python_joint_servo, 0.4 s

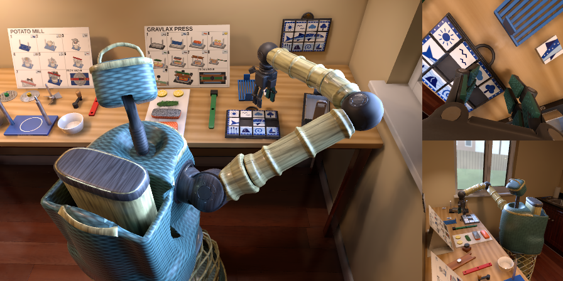R joints 137 51 54 115 -63 -82 -3, 637 -244 78, -1 0 -100, 82 -57 -1, 62. Torso joints 428. Base. Camera -516 -501 997, 64 29 -71, 38 -92 -4
arm.servo_j([2.398, 0.884, 0.942, 2.003, -1.091, -1.436, -0.044])
arm.gripper.move(0.062)
torso.move(0.428)
base.move(0.000, 0.000, 0.000)

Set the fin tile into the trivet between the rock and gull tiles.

arm.servo_j([2.261, 0.795, 1.020, 1.793, -1.118, -1.458, -0.665])
